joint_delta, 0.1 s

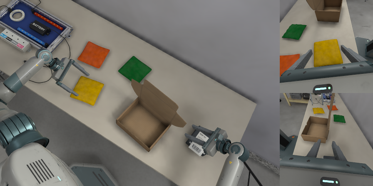R joints 53 33 -44 73 -79 85 -71, 674 -148 1011, -10 76 -64, 99 13 0, 50. L joints -17 45 24 103 -90 82 -69, 430 457 900, 33 -62 -71, -88 -47 0, 128. Torso joints 825. Base. Camera 198 -164 2209, 32 26 -91, 75 -66 8

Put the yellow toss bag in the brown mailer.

L519473463470469483473500 B500500500
